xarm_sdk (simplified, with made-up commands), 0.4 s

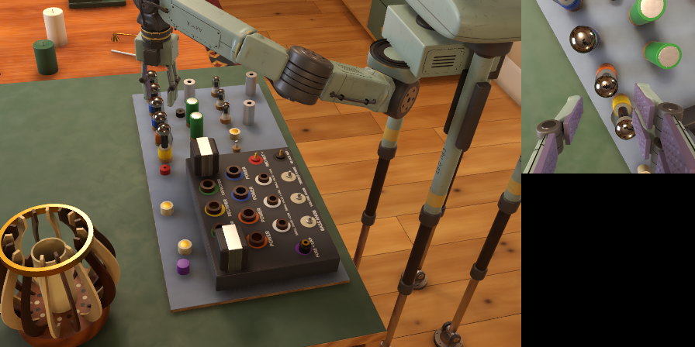R 769 -86 158, 0 0 -100, -91 42 0, 49. Base. Camera 882 1125 952, -22 -73 -65, -97 24 6
arm.set_servo_cartesian([769.1, -86.2, 157.6, 179.7, 0.0, -114.9])
arm.set_gripper_position(345)
base.move(0.0, 0.0, 0.0)

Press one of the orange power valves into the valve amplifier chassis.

arm.set_servo_cartesian([770.7, -87.2, 145.8, 179.9, 0.0, -114.3])
base.move(-0.2, -0.1, 0.0)
